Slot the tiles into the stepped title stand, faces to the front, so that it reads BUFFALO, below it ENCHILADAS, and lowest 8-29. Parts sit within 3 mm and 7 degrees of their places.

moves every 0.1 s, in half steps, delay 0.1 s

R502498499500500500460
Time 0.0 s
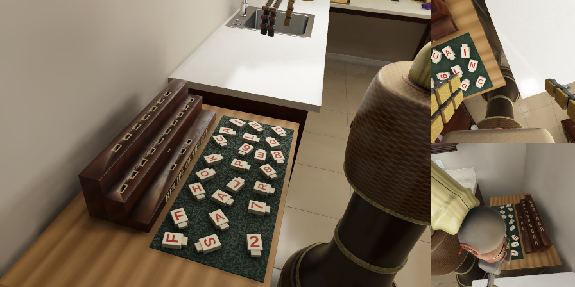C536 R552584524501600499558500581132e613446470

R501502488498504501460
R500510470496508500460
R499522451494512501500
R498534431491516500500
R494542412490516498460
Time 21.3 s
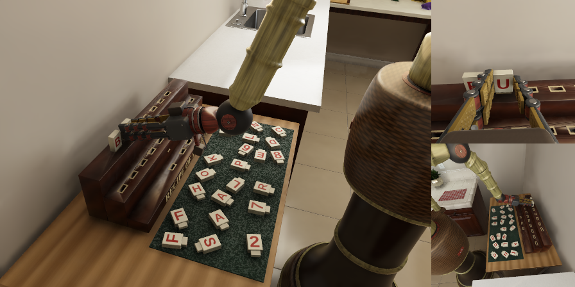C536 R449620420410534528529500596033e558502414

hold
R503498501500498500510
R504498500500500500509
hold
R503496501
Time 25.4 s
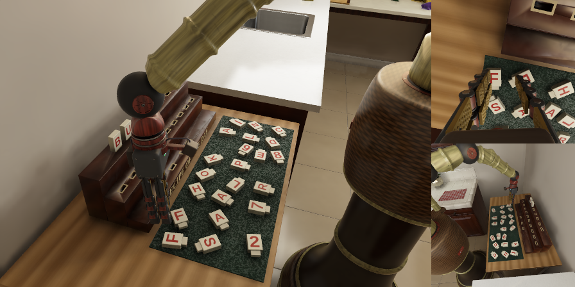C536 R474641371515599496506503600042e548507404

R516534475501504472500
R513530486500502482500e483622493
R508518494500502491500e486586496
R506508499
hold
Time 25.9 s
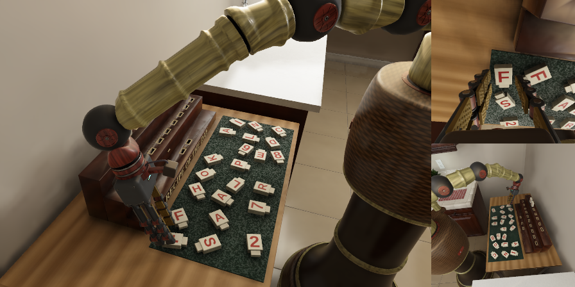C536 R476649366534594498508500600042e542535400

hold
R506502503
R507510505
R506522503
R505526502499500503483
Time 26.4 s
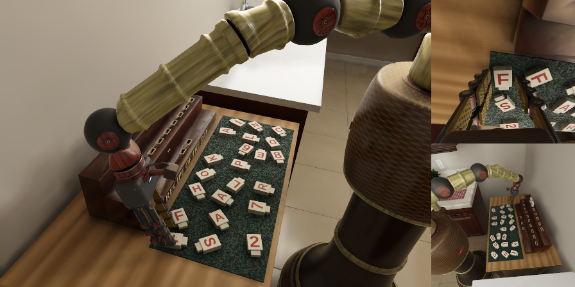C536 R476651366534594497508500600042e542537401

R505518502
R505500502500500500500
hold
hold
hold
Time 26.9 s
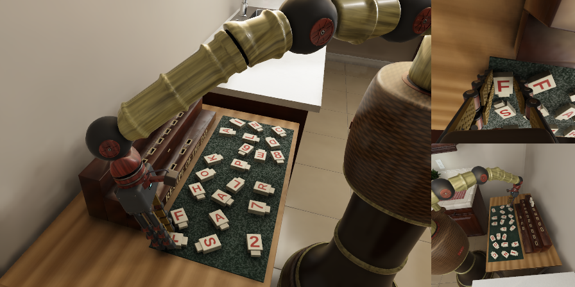C536 R476655366534594497508500600034e542541401

hold
hold
R505490502
R505472502
R505454504500500504500
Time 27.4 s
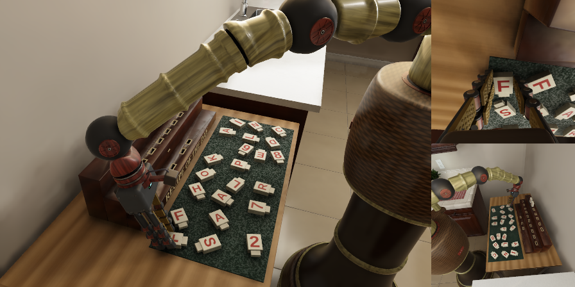C536 R476654366534594497508500600033e542541401

R501444515501496515500
R499444528504492525500
R496444543503494535500
R490446555500496543500
R485444567497498547500
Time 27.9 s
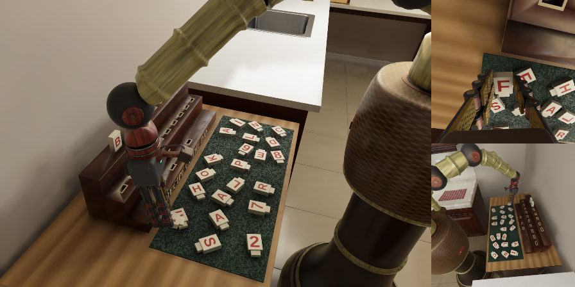C536 R474641373513599499505500600033e545512402

R483438579492500549500
R478434591488504554500
R474434597487506557500
R474436600490508557500
R472440601492508558500
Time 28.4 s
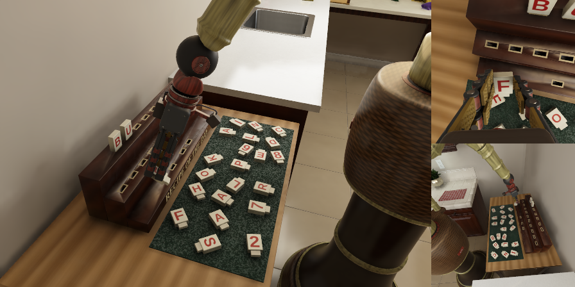C536 R468626396464593491505512599033e556479416

R469446600495508559500
R467452604498508560500
R465456597504512559500
R470466584516520555500
R474478570526528550500
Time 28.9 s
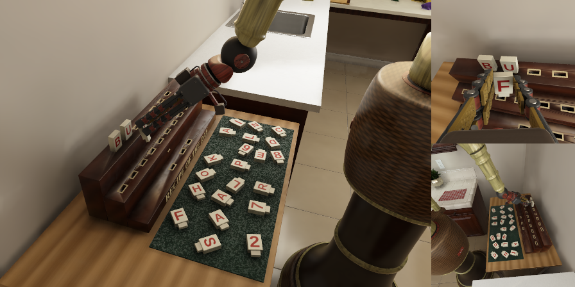C536 R459613422421561494505516599033e559474430

R481490551529534539500
R486496534524534528500
R489504522517526518500
R491508516510516511500
R495506512505508504500
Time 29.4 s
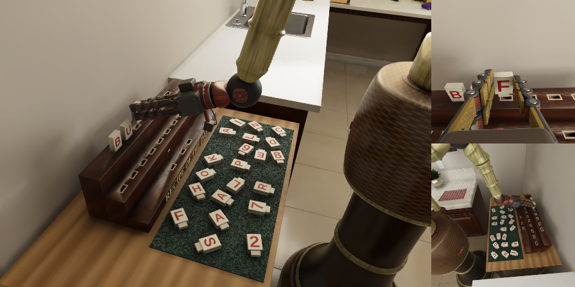C536 R454612432410535525527501596033e553487423

Re476514492
Re480508492
hold
hold
hold
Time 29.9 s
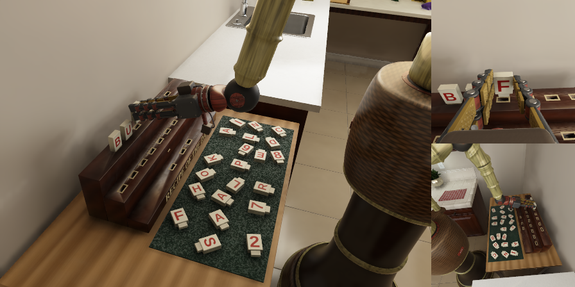C536 R453613433410534527529500596033e552489421

R502498499
R501498497
hold
hold
hold
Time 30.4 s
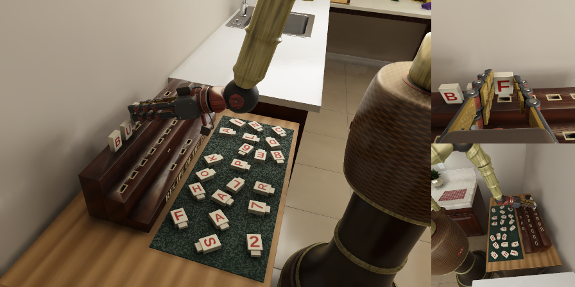C536 R453613433410534527529500596033e551490421

R503498501
R504502503
R504506503
R503506501
R503506501
R504506500
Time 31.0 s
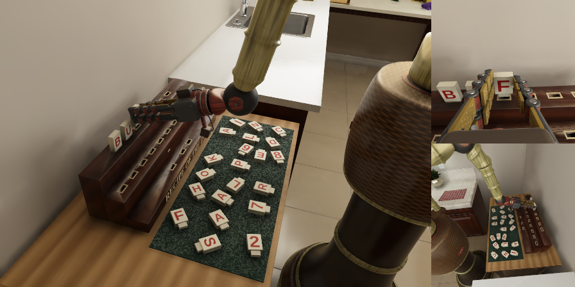C536 R452615433410534527529500596033e551491421

R504506500
R504506500
R503506501
R503506501
R503506501
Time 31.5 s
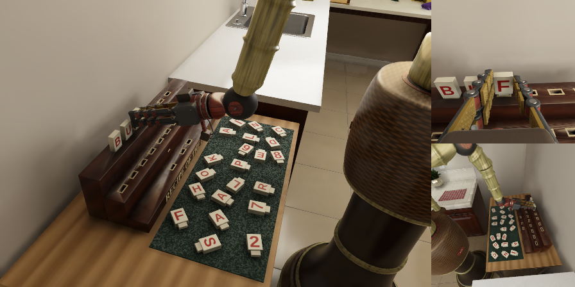C536 R452618433410534527529500596033e550494421

R503506501
R503504501
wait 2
R503498501500500500510
R503498501500500500508
hold
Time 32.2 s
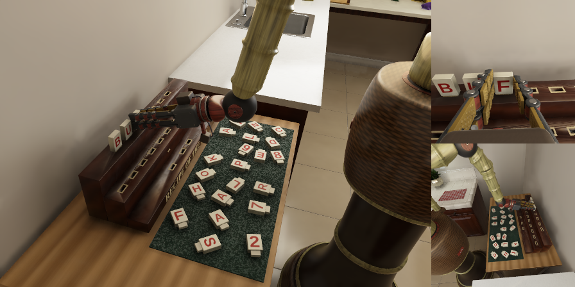C536 R452619433410534527529500596033e549496421

hold
hold
hold
R508492498
R524486494
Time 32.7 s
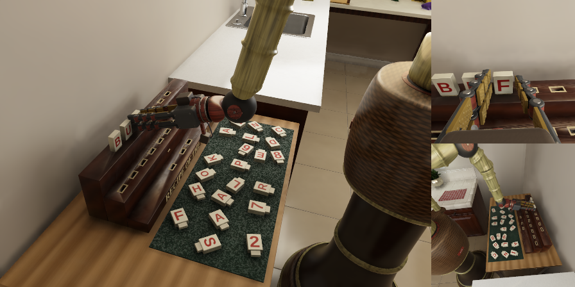C536 R452620433410534527529500596041e549496421

R541482487497500499500
R548482475488496490500
R547488464477494478500
R542500451464496467500
R539514441458498459500
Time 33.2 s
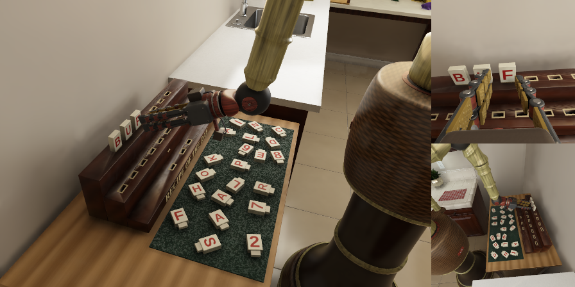C536 R461617428412543522527506596041e554486419

R536524436457502453500
R533530435456506451500
R531532434458512450500
R529532439461514453500
R521524455471512463500
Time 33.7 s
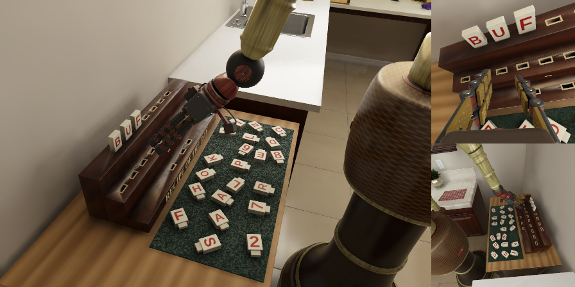C536 R471625411439579502539529587041e560475420

R516516474482510474500
R510510477484508479500
R512510476485508481500
R513512477487508480500
R517524468482514471500
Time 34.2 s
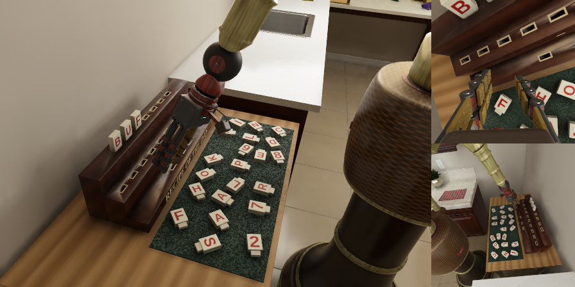C536 R474630401460591490555532577041e557476420

R520534456478524458500
R520542449475532448500
R520546449476534445500
R518544457479532452500
R514538467483528459500
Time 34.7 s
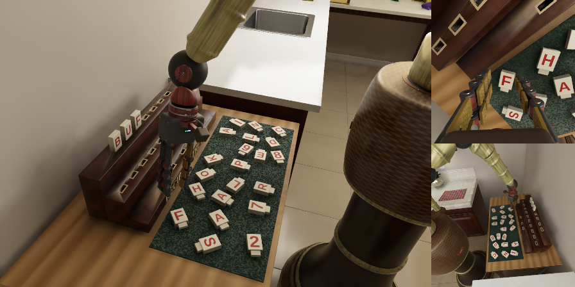C536 R479640390495597478581517556041e549490419

R511530478489522470500
R509528486493514483500
R505518493496506493500
hold
hold
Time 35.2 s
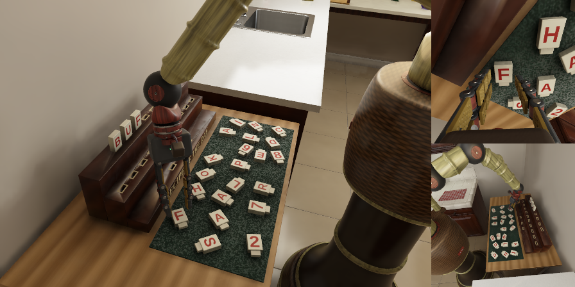C536 R481649384514594469591500541041e542505419

R503496501
hold
hold
R503502501
R504510503
R504520503
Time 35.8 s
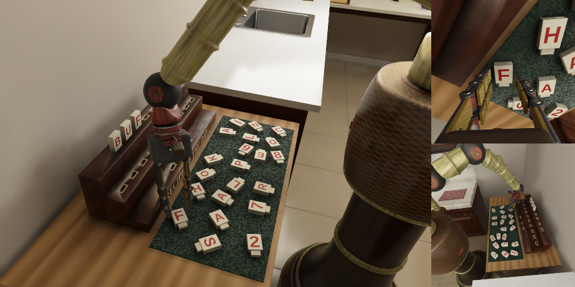C536 R481650384514594469591500541041e542505419

R503526501500502500484
R504518500
hold
hold
hold
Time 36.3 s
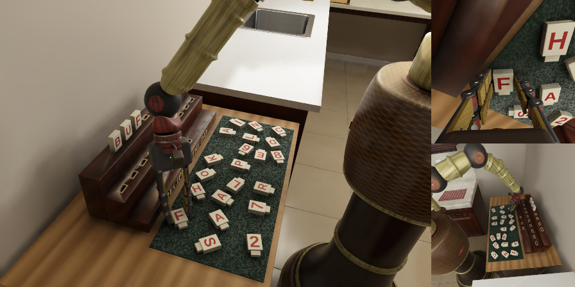C536 R481655385514594469592500540036e541509419

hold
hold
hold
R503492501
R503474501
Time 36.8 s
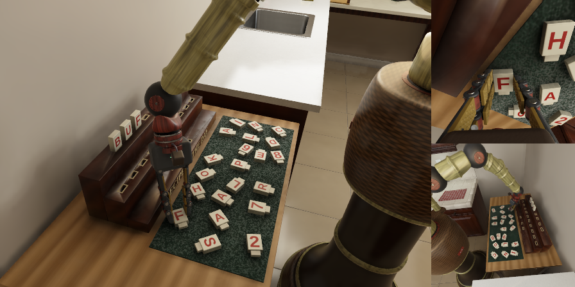C536 R481655385514594469592500540033e541509419

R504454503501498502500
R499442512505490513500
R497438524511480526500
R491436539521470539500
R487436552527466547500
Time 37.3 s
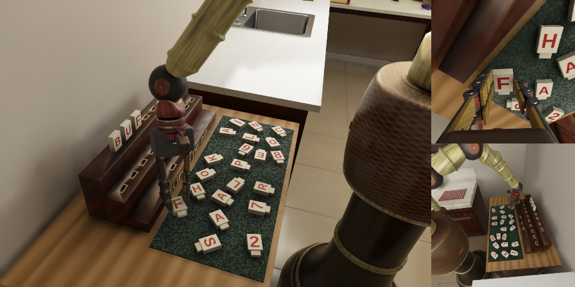C536 R480644387506596473588507546034e545497419

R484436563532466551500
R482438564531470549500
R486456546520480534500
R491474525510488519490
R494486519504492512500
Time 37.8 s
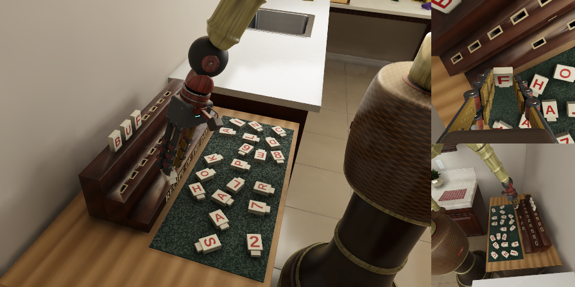C536 R475629402470595493565526571033e556477420

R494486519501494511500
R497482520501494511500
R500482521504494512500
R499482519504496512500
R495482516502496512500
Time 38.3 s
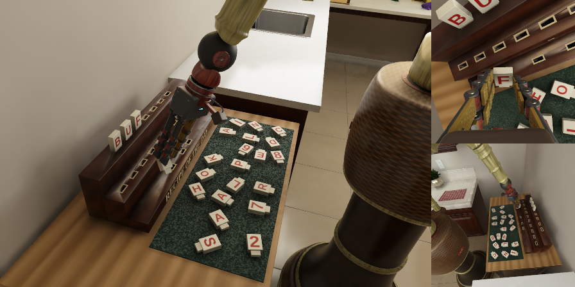C536 R473626407461592493557530576032e558474423

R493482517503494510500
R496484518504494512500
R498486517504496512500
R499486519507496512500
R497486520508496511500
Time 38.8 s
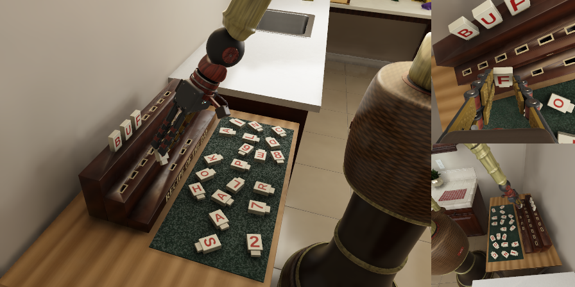C536 R471623411452587492550534580032e560472426

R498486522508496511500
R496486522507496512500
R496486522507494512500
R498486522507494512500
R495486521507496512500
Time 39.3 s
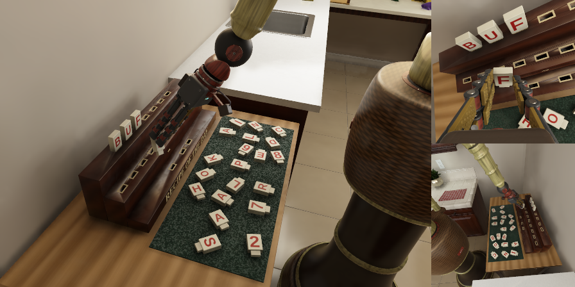C536 R469620416443582495542534584032e561471427

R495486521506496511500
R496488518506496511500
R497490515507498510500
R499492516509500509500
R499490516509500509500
